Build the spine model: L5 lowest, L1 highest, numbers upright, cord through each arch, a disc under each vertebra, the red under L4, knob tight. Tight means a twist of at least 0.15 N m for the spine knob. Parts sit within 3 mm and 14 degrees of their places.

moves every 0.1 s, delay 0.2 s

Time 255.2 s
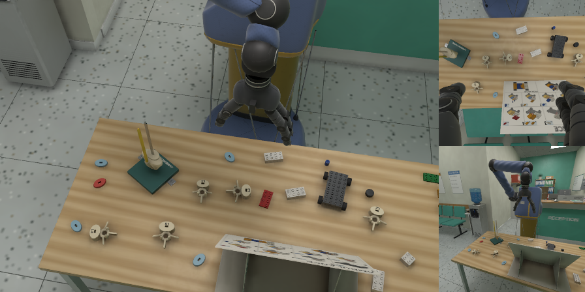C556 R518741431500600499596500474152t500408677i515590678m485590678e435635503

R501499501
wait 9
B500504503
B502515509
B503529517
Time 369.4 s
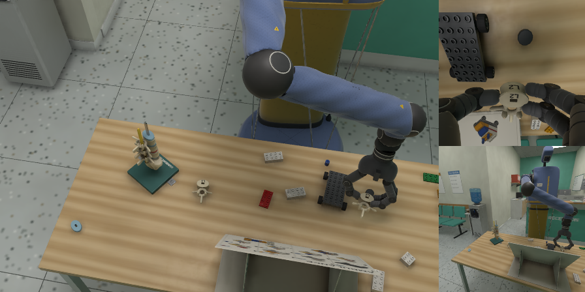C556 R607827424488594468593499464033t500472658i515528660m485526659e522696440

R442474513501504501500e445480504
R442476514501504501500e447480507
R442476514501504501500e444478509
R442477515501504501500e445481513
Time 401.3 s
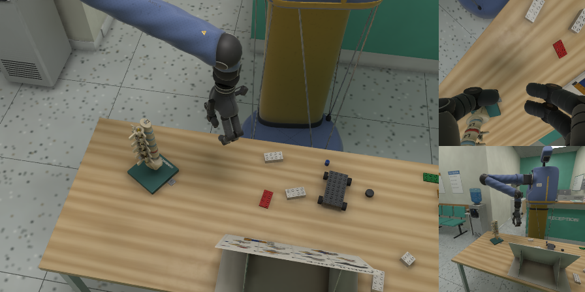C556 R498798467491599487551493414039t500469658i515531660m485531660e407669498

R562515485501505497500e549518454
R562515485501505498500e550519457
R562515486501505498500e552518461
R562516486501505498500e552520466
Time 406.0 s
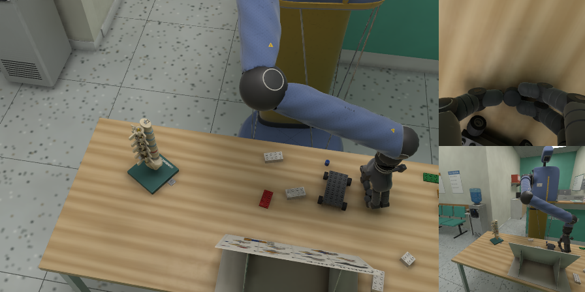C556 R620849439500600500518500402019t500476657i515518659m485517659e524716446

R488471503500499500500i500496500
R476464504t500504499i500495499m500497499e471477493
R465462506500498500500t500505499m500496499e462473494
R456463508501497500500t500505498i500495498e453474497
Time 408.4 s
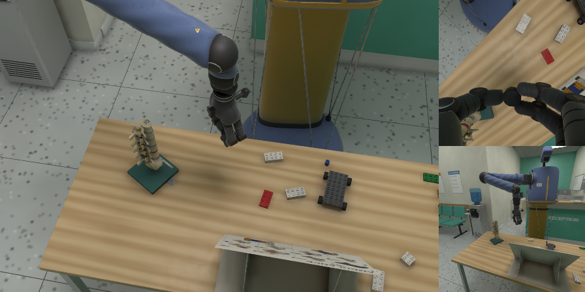C556 R496786459501600500555499417016t500477659i515517660m485515660e406664498

R442480509500494501500e472494562
R442481508500494501500e477494559
R443482507500493501500
R444485506500493501500
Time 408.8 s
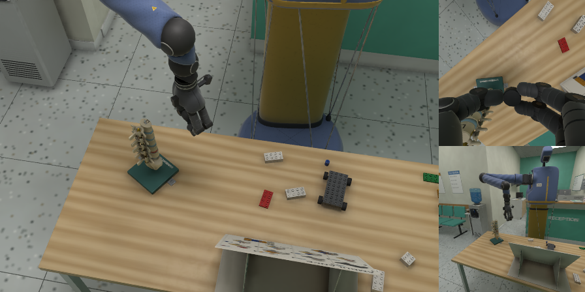C556 R474779463501600500562499421016t500477659i515517660m485515660e392661525

R446489506501493501500
R455493504500494501500
R465497502500495501500
R478500501500497501500
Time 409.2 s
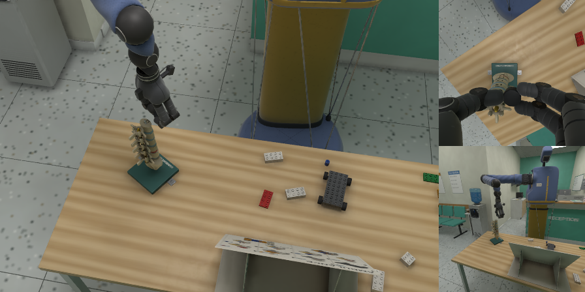C556 R447772466501600500571499429016t500477659i515517660m485515660e385662548

R489503501
R497502501
R500500501
hold
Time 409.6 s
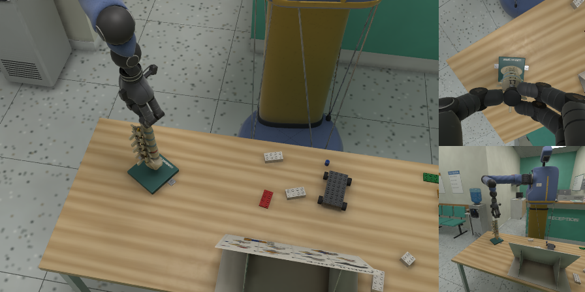C556 R438773466501600500573499432016t500477659i515517660m485515660e384663555

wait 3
R502498501
R503498501
hold
hold
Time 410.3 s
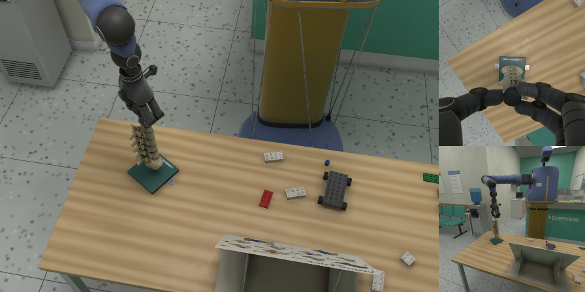C556 R437773466500600500573500432016t500477659i515517660m485515660e384663555

R501498501
hold
R501499501
R502501501
R502503501
R501504501
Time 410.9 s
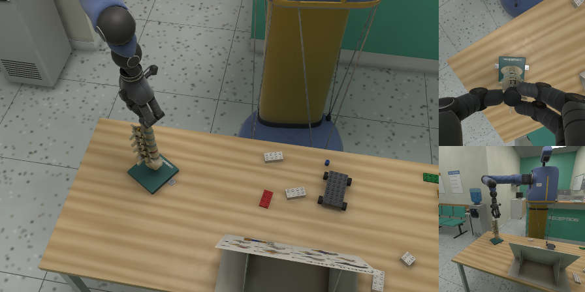C556 R438773466500600500573500432016t500477659i515517660m485515660e384663555

R501504501
R502503501
R502503501
R501503501t500507496i500494498
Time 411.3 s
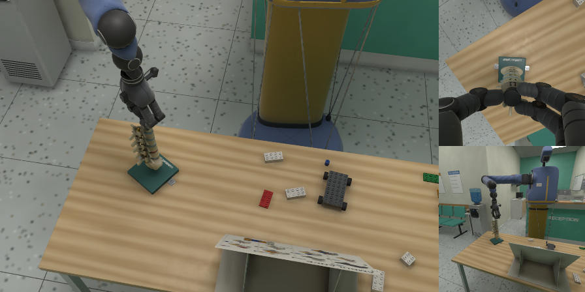C556 R438776466500600500573500432016t500477659i515517660m485515660e384664555

R501503502
R501504502
R501505501
R501504500t500505498i500494498
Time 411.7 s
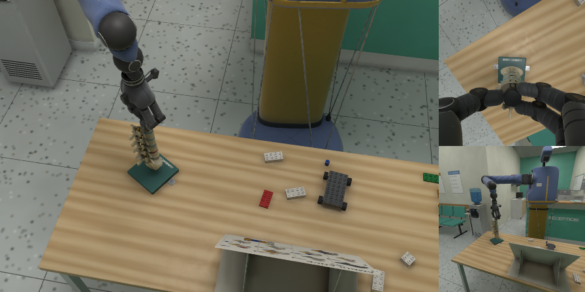C556 R438778467500600500573500432016t500477658i515517660m485515660e384664554

R501502501t500504499m500497499
Ri500495498
Rt500504499i500494498
Rt500505498i500494497m500495497
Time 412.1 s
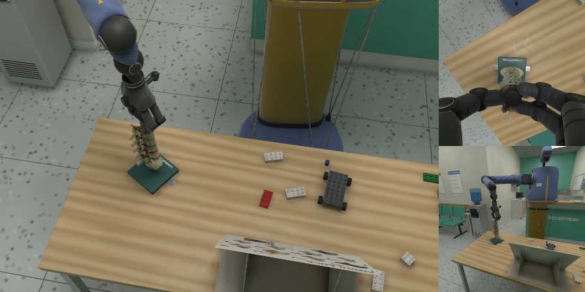C556 R438780466500600500573500432016t500478658i515517661m485515660e384665554

Ri500493497
R501500501500509501500t500509496i500490495m500492496
R502500501500526501500t500511495i500489494m500491495
R502499501500539500500i500489495m500490496
R501499501500544500500m500491496
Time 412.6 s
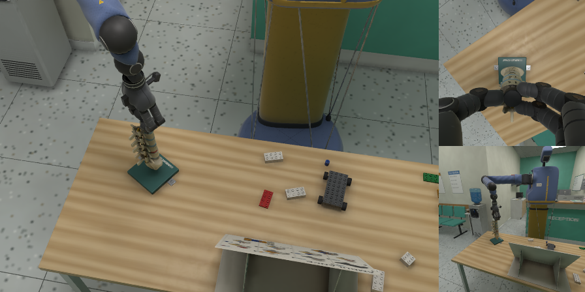C556 R438780466500600500566501425015t500478657i515516660m485515659e384665553

R501499501500544500500
R501499501500544501500
R501499500500544501500t500506498i500494498m500496498
R501499500500544500500t500500499i500499500m500499500
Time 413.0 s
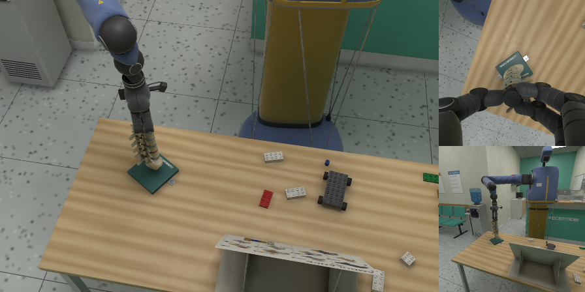C556 R438780467500600500508500400015t500478657i515516660m485514659e384666554

R501499500500534500500t500499500i500502500m500501500
R501499501500517500500t500498500i500503500m500503500
R501498501t500497500i500504500m500504500
R501496500t500493500i500510500m500512500
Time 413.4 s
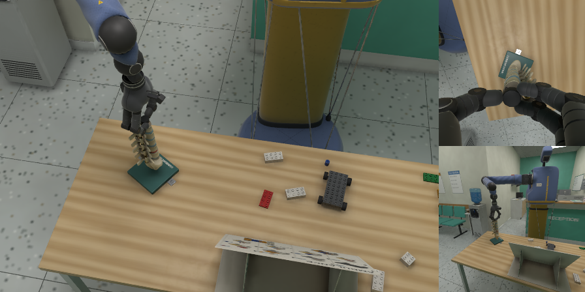C556 R438780467500600501454501411018t500476658i515517660m485515660e384666554

R502493500498500501500t500485504i500518500m500519501
R502490501496500503500t500488504i500514500m500516501
R502487502494500504500t500495501
R502485500493500504500m500503500
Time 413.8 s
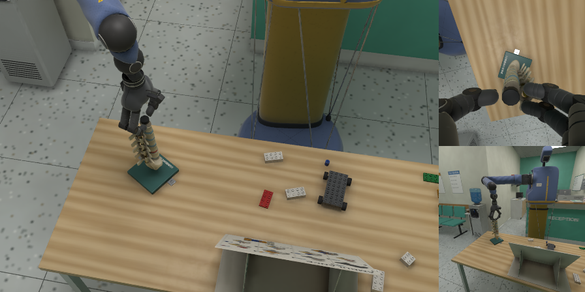C556 R438779466499600499453498412042t500465660i515530661m485529660e384666555

R500487496493500504500
R499491491493500504500
R499496489495500503500
R499500489
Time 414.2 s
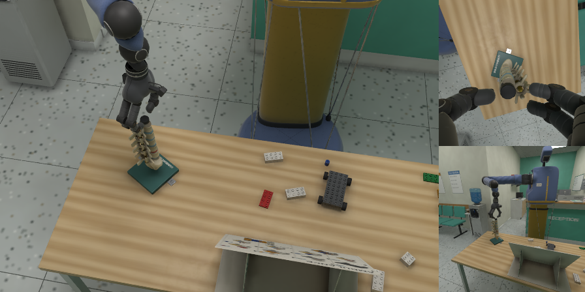C556 R437773465493599489453487412049t500463659i515535661m485535661e383666559

R499501491
hold
R501499501
Re499492503
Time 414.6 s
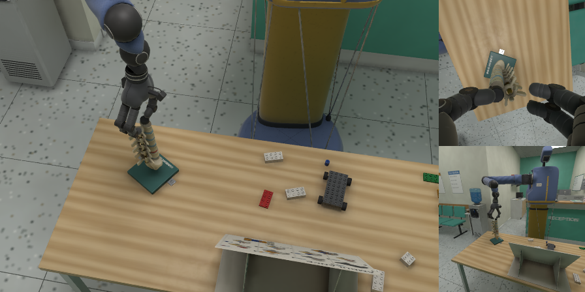C556 R436774460492599486454484413049t500463659i515535661m485535661e383666557

Re499492503
hold
hold
hold
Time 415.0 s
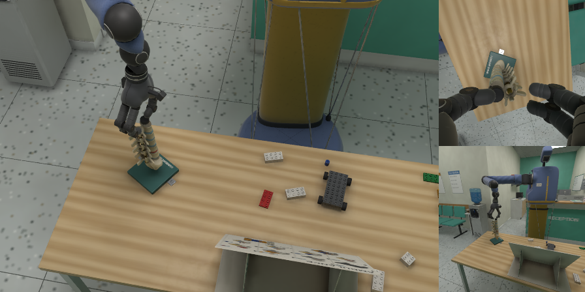C556 R436774460492599486454483413049t500464659i515535661m485535661e383665557

R503501498499495500500
R506504492499488500500
R506506487499483500500
R502504485499482500500
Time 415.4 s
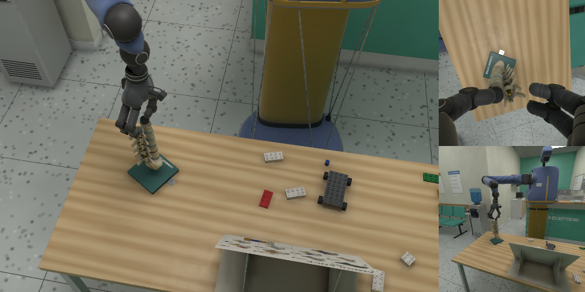C556 R437774460493599485458483411049t500464658i515535661m485535661e383664557

R497502488498481500500t500499503
R494502493498481500500
R494503500498481500500
R495503506498481500500t500498503
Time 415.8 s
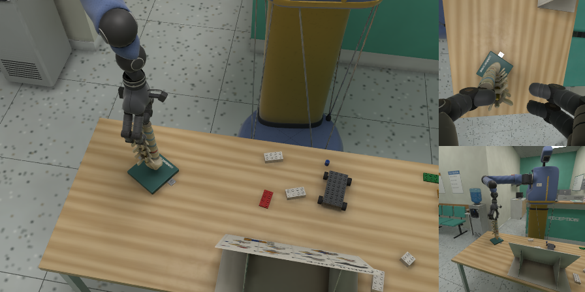C556 R438775454497599484480484403048t500465657i515535661m485535661e384665555

R497502510498481500500t500497504
R500502513498481500500t500495504
R506503515499481500500t500494504
R512503516499481500500t500492504
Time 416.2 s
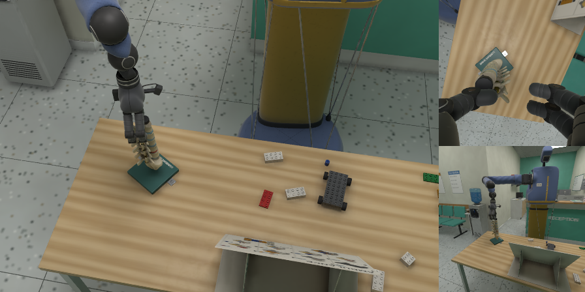C556 R436775456502599483511483402045t500468658i515535661m485535661e383665560

R517503513499481500500t500491505
R520503509499482500500t500491505
R521503504499482499500t500491505
R520504499499481499500
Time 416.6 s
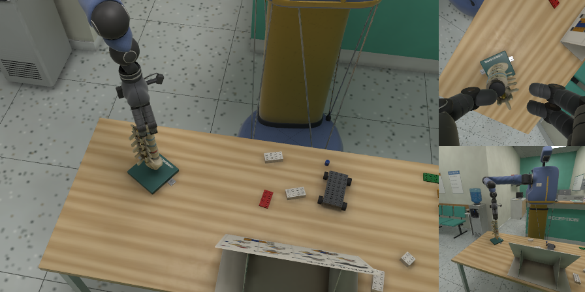C556 R440774461506599484538483409047t500466658i515535661m485535661e383666565

R516504496499481499500
R511504493498482499500
R505504492498482498500
R500504492498481498500t500498503
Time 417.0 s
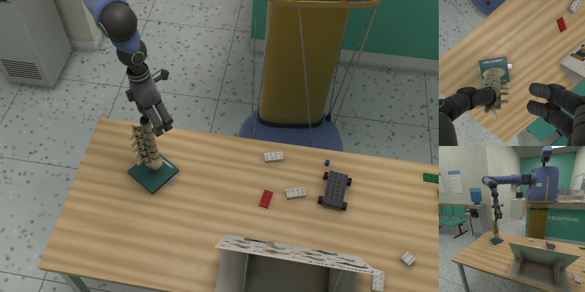C556 R447774460509599487561484422052t500460660i515535661m485535661e383666560

R495503495499480498500t500499503
R492503500499480498500t500499503
R492503506498481498500t500499503
R492503512498481499500t500498503
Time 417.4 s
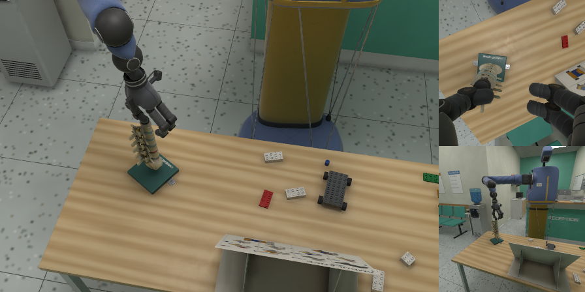C556 R446774458513599491580484442051t500462660i515535661m485535661e384666557

R496502517499481499500t500497503
R500502520499481499500
R505502521499481499500t500495502
R510503520500481499500
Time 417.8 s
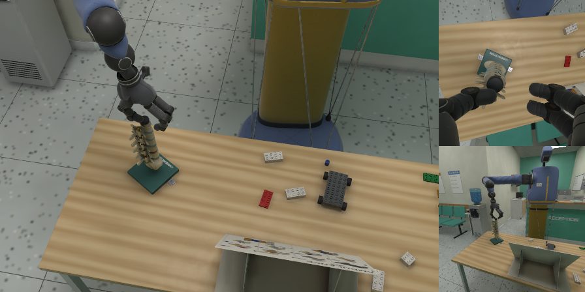C556 R443774462516599494593483466047t500465660i515535661m485535661e383666560

R513503516501481499500
R516503511501481499500t500497502
R516503505500482498500
R514503500500482498500t500500502
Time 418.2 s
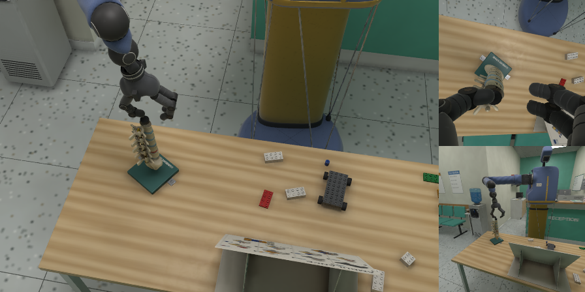C556 R446774469516599499598484493051t500461660i515535661m485535661e383666562

R509504496500481498500t500501502
R504503493501480498500
R498503494501480498500t500500502
R493503496500481499500
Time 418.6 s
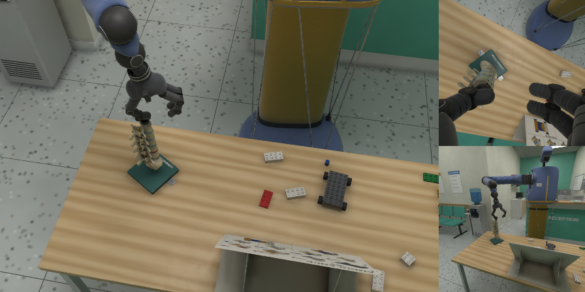C556 R450774469516599503597483520049t500463659i515535661m485535661e383666557

R489502499500481499500
R487502504500481499500
R486502509500481499500t500495502
R487502514501481499500t500494503
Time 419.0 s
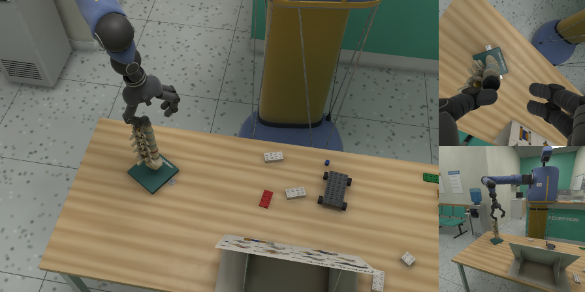C556 R446774467515599508587483546046t500467659i515535661m485535661e384666553

R490502518501481499500t500493503
R495503519501481500500
R500503519501482500500t500494503
R504503517501482500500
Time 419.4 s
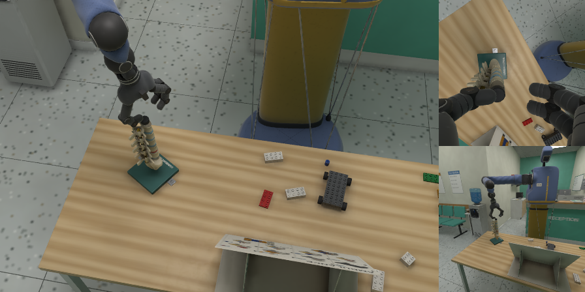C556 R441774471513599511573483566047t500465659i515535661m485535661e384666555

R508503513502481499500
R511504507502481499500t500499502
R511504501502481499500t500500502
R508503496502480499500
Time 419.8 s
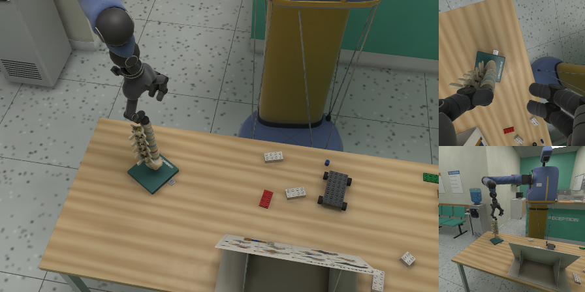C556 R442774478509599514550484585051t500461660i515535661m485535661e384667557

R503503492502480499500t500499503
R497502490502481500500
R492502491501481500500
R487502492501481500500
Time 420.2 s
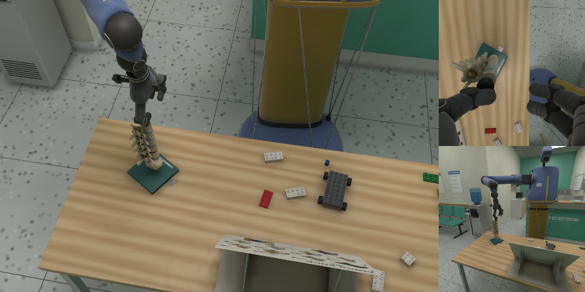C556 R443775475505599516525483595047t500465659i515535661m485535661e385666550

R484502497501481500500t500494503
R482503500501481500500
R482503505501481500500t500493503
R484502510501481501500
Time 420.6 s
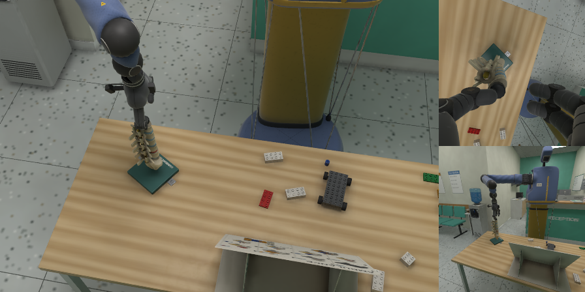C556 R438775472500599517498483599046t500466659i515535661m485535661e386662546

R489502513501482501500t500494503
R495503514502482501500t500496503
R501503513502481501500
R506503510502480501500t500499502
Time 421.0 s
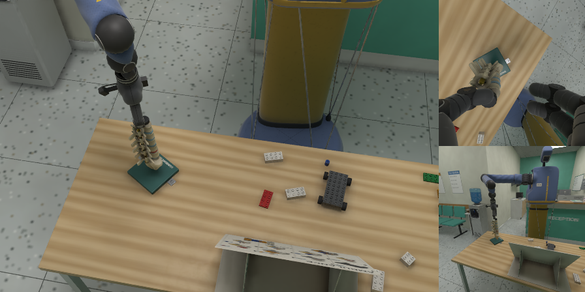C556 R432774475496599515471484594052t500460660i515535661m485535661e385660550

R509503505502480501500t500499502
R510503499502481501500
R509502494502481501500t500498503
R506502489501481501500
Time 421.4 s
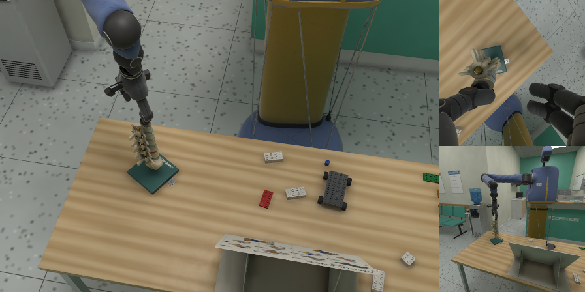C556 R433775477491599514446484583049t500464659i515535661m485535661e385659551

R502503486501481501500
R497503484501481501500t500494503
R492502484501481500500t500493503
R488502487500481500500
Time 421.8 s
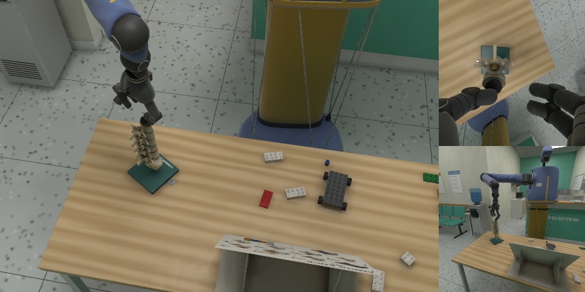C556 R434775472487599511425483564046t500467659i515535661m485535661e386658545

R485502492500481501500t500493503
R485502497500481502500t500493503
R487503502500482502500
R490503506500482502500t500497503
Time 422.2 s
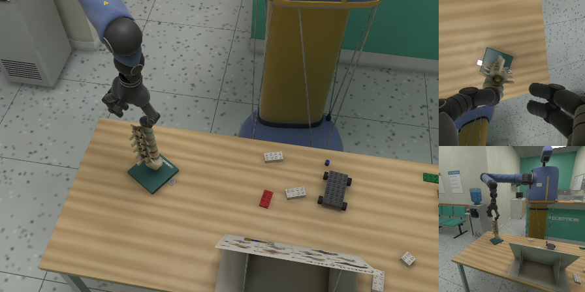C556 R430775467486599508412484544049t500463659i515535661m485535661e386658545

R495503509500481502500
R501503511500481502500t500499503
R507503509501481502500t500499503
R511503505501481502500
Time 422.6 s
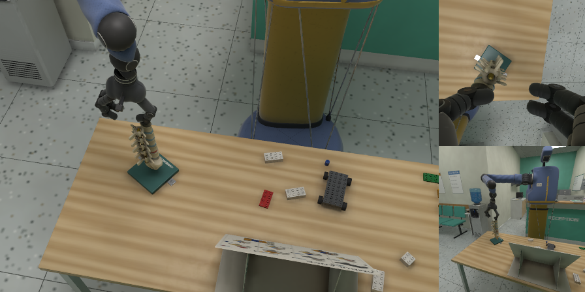C556 R425775467484599503403484519051t500461660i515535661m485535661e385660551

R514503499500481501500
R514503494500481501500t500496502
R512502494500485501500
R507502496t500494502
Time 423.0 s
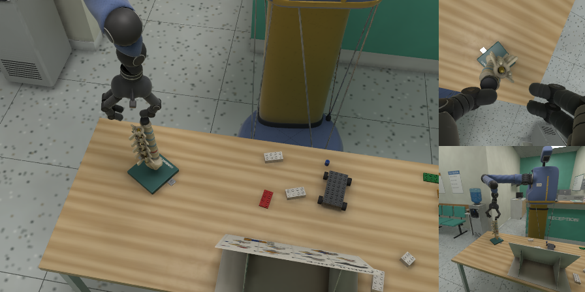C556 R429775469483599499402483492046t500466660i515535661m485535661e384661553

R503502499500498501500t500493502
Rt500493503
hold
R502499502499499501500
